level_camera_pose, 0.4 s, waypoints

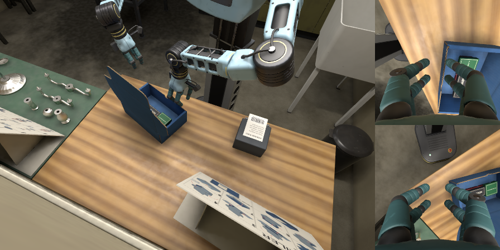R -229 622 737, 24 97 -1, 56 -14 -82, 28, tips 19 -22 131, 19 22 131, -19 22 131, -19 -22 131. L -25 667 565, 1 100 0, -62 0 -78, 29, tips 19 23 131, 19 -22 131, -19 -22 131, -19 23 131. Base. Camera 776, 0 84 54, 100 0 0
R443655434524597499556486418028t500500500i500500500m500500500r500500500 L494667391501600500438500422029t500500500i500500500m500500500r500500500 B500500500

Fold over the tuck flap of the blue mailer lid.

R436644420560579485510474404029 L488668390500600500432500426029m500499500
